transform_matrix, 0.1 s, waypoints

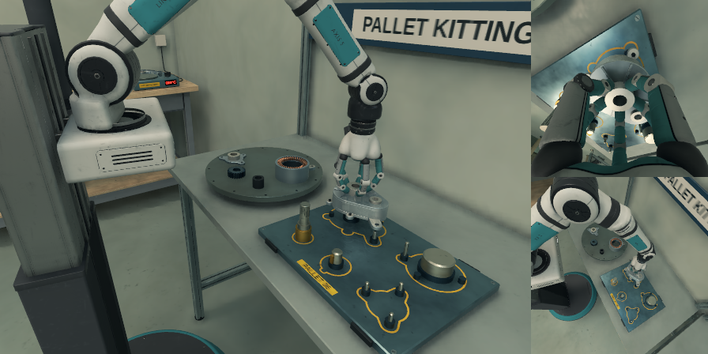R 609 -108 79, 1 -1 -100, 35 -94 1, 39, tips 0 -26 146, 26 -8 146, 16 22 146, -16 23 146, -25 -8 146. Base. Camera 110 -765 497, 32 84 -44, 94 -35 0
matrix: 0.938 0.346 0.005 0.609 0.346 -0.938 -0.009 -0.108 0.002 0.010 -1.000 0.079; gripper: 0.039; thumb: 0.000 -0.026 0.146; index: 0.026 -0.008 0.146; middle: 0.016 0.022 0.146; ring: -0.016 0.023 0.146; little: -0.025 -0.008 0.146
base: 0.000 0.000 0.000

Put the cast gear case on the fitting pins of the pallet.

matrix: 0.936 0.353 0.008 0.609 0.353 -0.936 -0.008 -0.108 0.005 0.010 -1.000 0.081; gripper: 0.024; thumb: 0.000 0.000 0.131; index: -0.008 0.001 0.124; middle: -0.004 -0.009 0.122; ring: 0.004 -0.006 0.124; little: 0.006 0.003 0.124
base: 0.000 -0.001 0.000
